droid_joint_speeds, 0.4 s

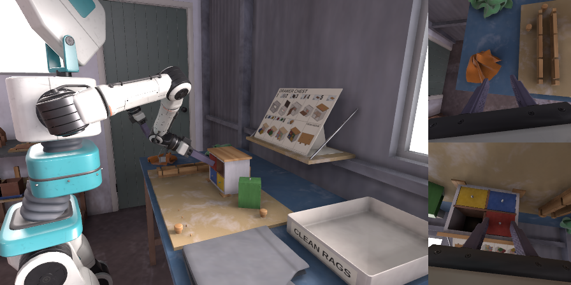R joints 105 -4 -131 97 -134 77 -48, 585 -25 125, 83 -18 -53, 22 98 0, 55. L joints 123 78 -121 129 70 -76 -129, 450 363 181, 45 13 -88, 0 -99 -15, 55. Torso joints 365. Base. Camera 28 -922 448, 53 82 -22, 84 -55 0

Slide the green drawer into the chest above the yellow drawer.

[-0.01, 0.00, 0.00, -0.02, 0.00, -0.02, -0.01, 0.57, 0.00, 0.00, 0.00, 0.00, 0.00, 0.00, 0.00, 0.57, 0.000, 0.000, 0.000, 0.000]
